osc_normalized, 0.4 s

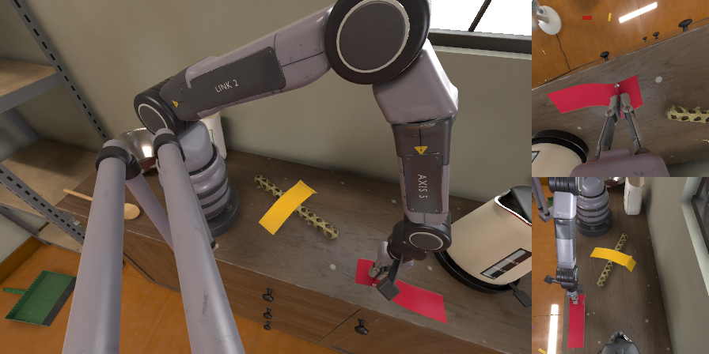R 304 -362 72, 1 0 -100, -71 71 0, 2. Camera 12 -427 566, 27 62 -73, 92 -40 0

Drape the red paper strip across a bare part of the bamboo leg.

[-0.031, 0.055, 0.063, 0.000, 0.000, 0.083, 0.91]
